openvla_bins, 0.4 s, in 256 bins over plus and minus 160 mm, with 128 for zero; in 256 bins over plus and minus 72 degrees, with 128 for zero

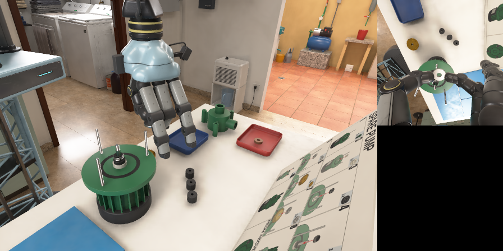R -80 -6 508, -2 86 50, 60 42 -69, 22, tips 0 -25 158, 30 100 174, 0 19 160, -30 101 173. Base. Camera 467, 3 -86 -51

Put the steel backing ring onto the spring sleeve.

83 140 107 129 135 132 11 128 128 128 128 128 128 128 128 128 128 128 128 128 128 128
